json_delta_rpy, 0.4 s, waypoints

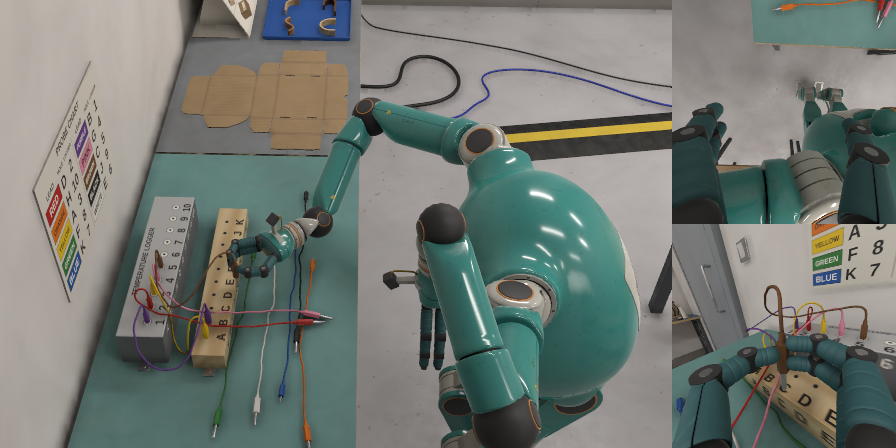R 617 -29 141, 74 67 2, 67 -74 -8, 5, tips 0 -13 130, 12 10 131, -12 10 131. L 224 290 350, 0 0 -100, 0 -100 0, 126, tips 0 75 145, 12 -74 147, -12 -74 147. Base. Camera 348 1209 1449, 3 -73 -69, -100 -4 0

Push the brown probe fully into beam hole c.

{"right": {"position": {"x": 44.4, "y": 32.0, "z": -26.0}, "rotation": {"roll": -4.2, "pitch": -1.8, "yaw": -5.4}, "grip": 0.00, "thumb": {"thumb_x": 0.0, "thumb_y": 17.0, "thumb_z": -12.0}, "index": {"index_x": 0.0, "index_y": -12.5, "index_z": -8.5}, "middle": {"middle_x": 0.0, "middle_y": -13.5, "middle_z": -8.5}}, "left": {"position": {"x": 0.4, "y": 0.4, "z": -0.4}}, "base": {"forward": 0.0, "left": 0.2, "turn_left": 0.0}}
